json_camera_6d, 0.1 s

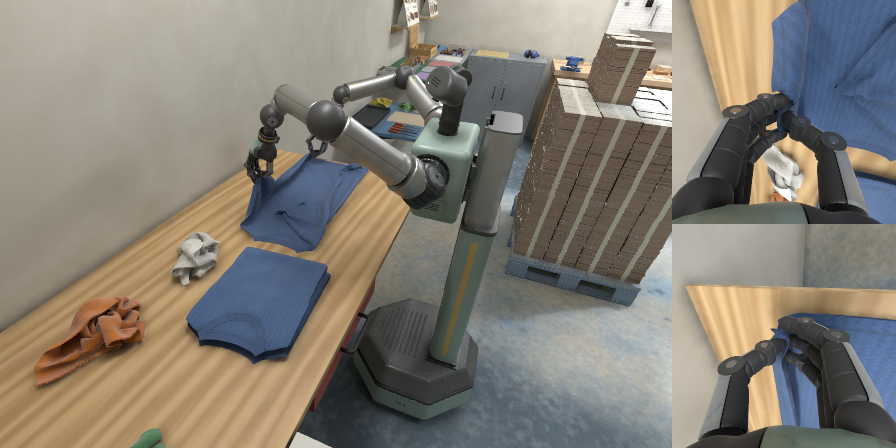R -107 -338 1811, -42 65 63, 84 54 -1, 1, tips 0 -7 142, 23 5 144, 0 11 147, -23 5 145. L -275 -171 1362, -31 72 62, 85 50 -15, 0, tips 0 5 143, 23 -2 145, 0 -12 148, -23 -1 144. Base. Camera 1635, 3 -83 -55
{"right": {"position": [-0.107, -0.338, 1.811], "rotation": [0.352, -0.525, 0.775, 0.838, 0.545, -0.012], "gripper": 0.001, "thumb": [0.000, -0.007, 0.142], "index": [0.023, 0.005, 0.144], "middle": [0.000, 0.011, 0.147], "ring": [-0.023, 0.005, 0.145]}, "left": {"position": [-0.275, -0.171, 1.362], "rotation": [0.418, -0.480, 0.771, 0.853, 0.500, -0.151], "gripper": 0.000, "thumb": [0.000, 0.005, 0.143], "index": [0.023, -0.002, 0.145], "middle": [0.000, -0.012, 0.148], "ring": [-0.023, -0.001, 0.144]}, "base": [0.000, 0.000, 0.000]}

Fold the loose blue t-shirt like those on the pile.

{"right": {"position": [-0.121, -0.341, 1.815], "rotation": [0.352, -0.525, 0.775, 0.838, 0.545, -0.011], "gripper": 0.000, "thumb": [0.000, -0.002, 0.140], "index": [0.023, 0.005, 0.144], "middle": [0.000, 0.005, 0.145], "ring": [-0.023, 0.004, 0.145]}, "left": {"position": [-0.288, -0.173, 1.367], "rotation": [0.419, -0.479, 0.771, 0.852, 0.502, -0.150], "gripper": 0.000, "thumb": [0.000, -0.001, 0.140], "index": [0.023, -0.001, 0.145], "middle": [0.000, -0.001, 0.144], "ring": [-0.023, -0.001, 0.144]}, "base": [-0.013, 0.000, 0.000]}
